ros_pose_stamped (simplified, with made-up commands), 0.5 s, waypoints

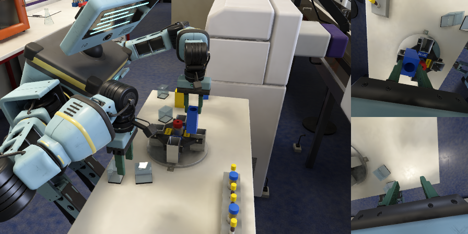R 329 -319 196, 0 1 -100, -1 -100 -1, 55. L 477 -6 210, 1 1 -100, -100 0 -1, 36. Base. Camera 575 -911 727, -15 84 -52, 98 18 1
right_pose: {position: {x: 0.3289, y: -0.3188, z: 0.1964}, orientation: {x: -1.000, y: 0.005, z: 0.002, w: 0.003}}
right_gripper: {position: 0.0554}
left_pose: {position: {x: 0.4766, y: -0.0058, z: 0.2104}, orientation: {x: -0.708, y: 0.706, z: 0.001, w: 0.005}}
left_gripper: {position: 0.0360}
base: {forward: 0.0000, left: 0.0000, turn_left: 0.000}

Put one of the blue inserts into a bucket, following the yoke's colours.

right_pose: {position: {x: 0.3289, y: -0.3187, z: 0.1964}, orientation: {x: -1.000, y: 0.005, z: 0.002, w: 0.003}}
left_pose: {position: {x: 0.4158, y: -0.0505, z: 0.1947}, orientation: {x: -0.705, y: 0.709, z: 0.005, w: 0.002}}
left_gripper: {position: 0.0261}
base: {forward: -0.0003, left: 0.0001, turn_left: 0.000}
